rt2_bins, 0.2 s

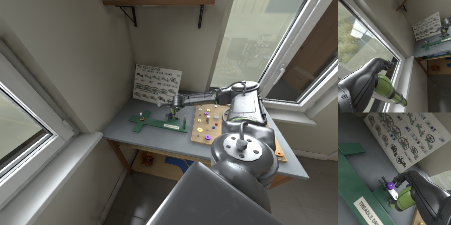R 451 -523 59, -1 -2 -100, 74 -68 1, 43, tips 15 19 124, 25 79 126, 6 76 125, -10 40 66, -21 39 59. L 207 270 499, 23 -11 -97, -87 43 -26, 96, tips 15 12 123, 21 -106 124, 4 -106 125, -13 -107 122, -28 -104 102. Base. Head -48 42. Camera 78 -63 617, 50 -55 -67, -74 -67 0

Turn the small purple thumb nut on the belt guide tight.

0 137 117 128 128 128 128 153 128 128 128 128 128 128 128 127 127 128 128 128 128 128 128 126 127 128 128 128 128 0 128 128 128 128 128 128 128 128 128 128 128 128 128 128 128 128 128 128 128 128
